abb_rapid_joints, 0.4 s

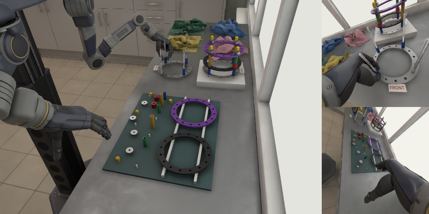R joints 88 65 -55 100 98 -103 -46, 366 -375 217, 0 0 -100, 57 82 0, 96, tips 15 -12 123, 21 106 124, 4 106 125, -13 107 122, -28 104 102. L joints 105 18 -58 107 40 -81 -9, 381 434 45, 13 -23 -96, -92 -40 -3, 12, tips 15 -32 124, 24 -59 126, 6 -60 125, -10 -43 56, -22 -41 51. Torso joints 664. Base. Camera 675 -721 641, -22 76 -62, 97 24 -4
T_ROB_R: MoveAbsJ [88.0,65.0,-54.8,99.8,98.3,-102.7,-45.5], vmax, fine, tool0;
T_ROB_R: g_MoveTo 96.0;
T_ROB_R: Set_thumb [14.9,-12.0,123.1];
T_ROB_R: Set_index [21.1,105.7,124.2];
T_ROB_R: Set_middle [4.0,106.3,125.3];
T_ROB_R: Set_ring [-12.5,106.7,121.6];
T_ROB_R: Set_little [-28.1,104.4,102.2];
T_ROB_L: MoveAbsJ [105.3,17.5,-58.0,107.2,39.9,-81.4,-9.1], vmax, fine, tool0;
T_ROB_L: g_MoveTo 12.0;
T_ROB_L: Set_thumb [14.6,-32.3,124.1];
T_ROB_L: Set_index [24.0,-58.9,125.5];
T_ROB_L: Set_middle [5.8,-59.7,125.1];
T_ROB_L: Set_ring [-10.0,-43.4,55.8];
T_ROB_L: Set_little [-21.8,-41.5,51.2];
Set_torso [664.2];
Set_base [0.0,0.0,0.0];

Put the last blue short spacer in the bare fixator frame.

T_ROB_L: MoveAbsJ [105.3,17.6,-58.0,107.1,39.9,-81.4,-9.0], vmax, fine, tool0;
T_ROB_L: g_MoveTo 27.0;
T_ROB_L: Set_thumb [14.6,-26.3,124.1];
T_ROB_L: Set_index [24.0,-68.0,125.5];
T_ROB_L: Set_middle [5.8,-67.9,125.2];
T_ROB_L: Set_ring [-9.9,-40.9,62.5];
T_ROB_L: Set_little [-21.9,-40.2,55.6];
Set_base [0.0,0.1,0.0];
